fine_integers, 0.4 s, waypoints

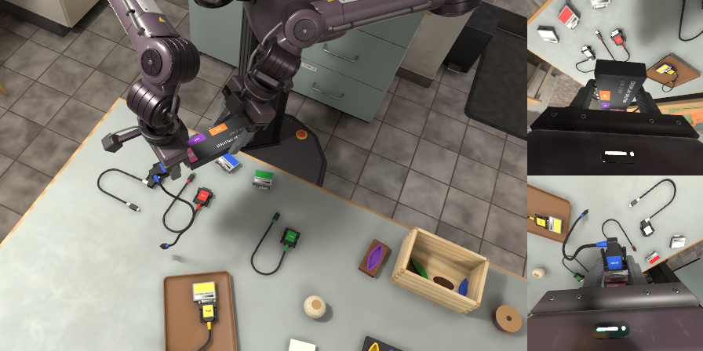R 426 -391 1054, -1 5 -100, -95 -30 -1, 38. L 377 -266 1050, 15 -50 -85, 95 30 0, 66. Camera 926 -417 1895, -45 21 -87, 26 96 10
42634,-39136,105418,-25025,18358,571,3795,37677,-26563,104972,15756,21423,-4530,6616

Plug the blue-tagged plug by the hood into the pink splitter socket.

42318,-38150,105201,-24382,18148,1851,47,37690,-26645,105053,15743,21400,-4545,5617
